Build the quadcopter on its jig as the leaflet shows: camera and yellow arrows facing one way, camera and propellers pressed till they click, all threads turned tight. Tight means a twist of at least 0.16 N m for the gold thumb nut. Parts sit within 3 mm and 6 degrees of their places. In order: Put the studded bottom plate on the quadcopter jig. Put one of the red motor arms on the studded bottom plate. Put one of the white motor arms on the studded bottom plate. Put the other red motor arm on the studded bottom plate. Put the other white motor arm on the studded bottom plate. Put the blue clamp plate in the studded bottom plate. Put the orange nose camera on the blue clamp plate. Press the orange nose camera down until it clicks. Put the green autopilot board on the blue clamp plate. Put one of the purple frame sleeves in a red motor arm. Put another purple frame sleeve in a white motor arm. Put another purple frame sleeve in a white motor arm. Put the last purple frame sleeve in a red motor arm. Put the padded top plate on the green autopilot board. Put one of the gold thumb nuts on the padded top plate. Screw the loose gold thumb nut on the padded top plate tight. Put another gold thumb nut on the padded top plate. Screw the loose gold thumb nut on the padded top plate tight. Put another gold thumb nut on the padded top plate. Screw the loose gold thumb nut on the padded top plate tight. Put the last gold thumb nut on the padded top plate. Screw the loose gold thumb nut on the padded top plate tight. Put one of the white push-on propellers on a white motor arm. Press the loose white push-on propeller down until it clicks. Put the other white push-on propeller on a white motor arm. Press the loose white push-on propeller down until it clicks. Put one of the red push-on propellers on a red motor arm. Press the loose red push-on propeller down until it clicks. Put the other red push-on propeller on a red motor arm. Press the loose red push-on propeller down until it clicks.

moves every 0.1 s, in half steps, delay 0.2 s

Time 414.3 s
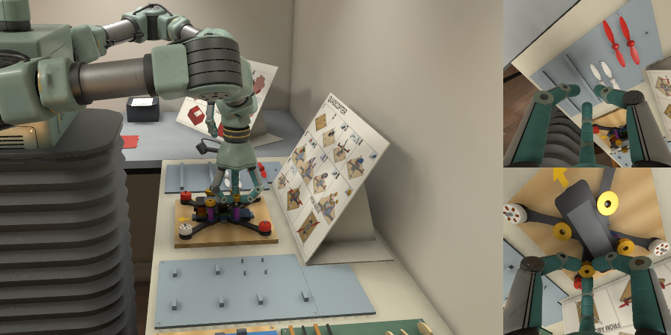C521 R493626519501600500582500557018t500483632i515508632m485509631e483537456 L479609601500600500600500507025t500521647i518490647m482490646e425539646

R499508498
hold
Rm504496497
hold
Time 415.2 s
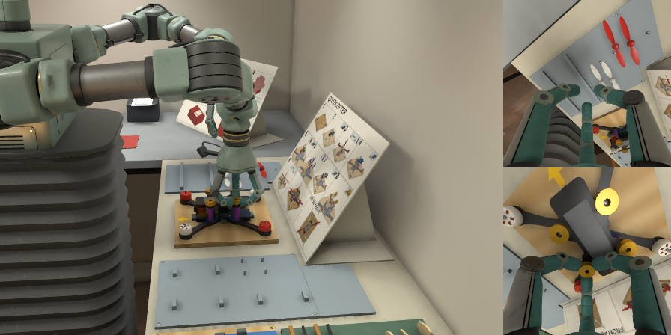C521 R493628519501600500587500549018t500483631i515508632m485508631e483538456 L479609601500600500600500507025t500521647i518490647m482490646e425539646

R496498497500652500500t500508496i489495493m510493493
R496498497502654499500t500508495i487494491m511493492
R498498496502654499500
R498498496502654499500
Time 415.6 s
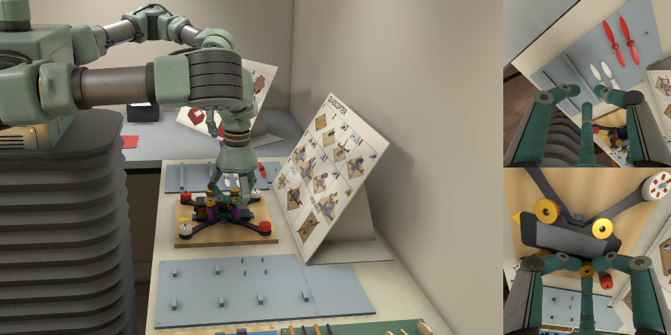C521 R493628519500600499597500474017t500483631i515507631m486508631e483541455 L479609601500600500600500507025t500521647i518490647m482490646e425539646

R498498496500654500500
R498498496500654500500
R499498498500654500500
R497498499500654500500
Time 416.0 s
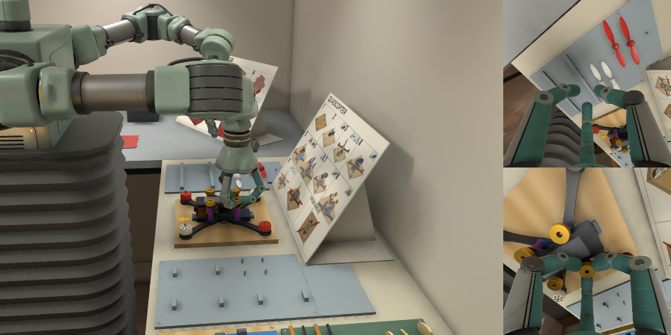C521 R493628519500600500546500411017t500483631i515507631m486508631e484546453 L479609601500600500600500507025t500521647i518490647m482490646e425539646

R497498499500656500500
R498498496500656500500
R498498496500654500500
R499498498500654500500
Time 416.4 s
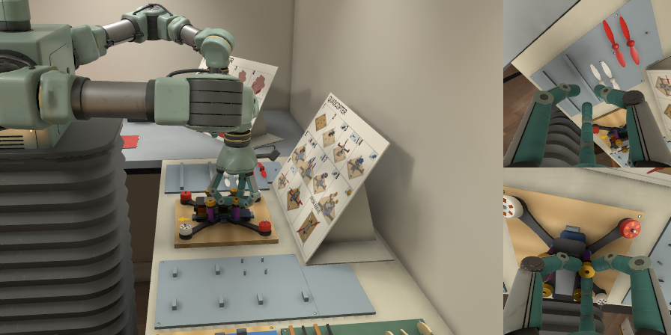C521 R493628519499600500466500406017t500483631i515507631m485508631e484550452 L479609601500600500600500507025t500521647i518490647m482490646e425539646

R497498499499654498500
R497498499499654498500
R498496496499654498500
R498498496502654499500
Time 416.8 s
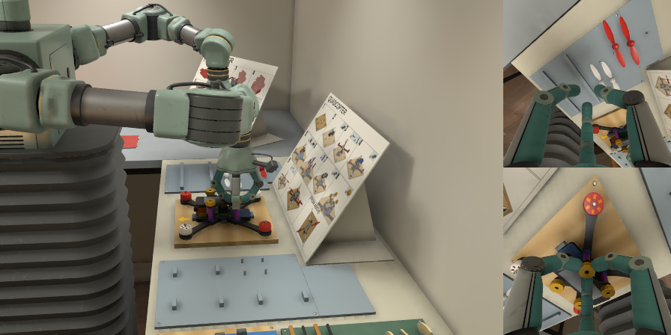C521 R493628519500600500408500462017t500483631i514507631m485508631e483556450 L479609601500600500600500507025t500521647i518490647m482490646e425539646

R498498496502654499500
R499498498500654500500
R499498498500654500500
R499498498500654500500e491552505
